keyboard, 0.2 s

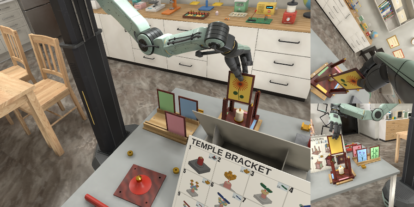R 297 518 832, 33 93 -15, 54 -5 84, 0, tips 19 45 148, 30 63 150, 9 64 149, -14 52 68. Base. Camera 824, -7 60 80, 99 11 0

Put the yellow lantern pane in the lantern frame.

> f5
